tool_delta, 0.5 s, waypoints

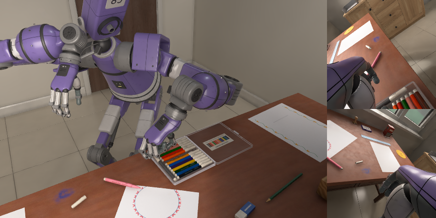R -299 462 754, 0 100 0, -27 0 -96, 58, tips 15 11 124, 21 83 126, 4 83 125, -12 83 122. L -24 571 650, 6 100 4, 84 -7 54, 32, tips 16 -14 110, 15 -80 112, 6 -44 74, -10 -40 66. Camera 617, -1 53 85, 100 2 0

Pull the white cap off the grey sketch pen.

R500500500500500500471t500512500i500484500m500484500r500485500 L514500510500500500480t501485494i503516493m500500498r500500498
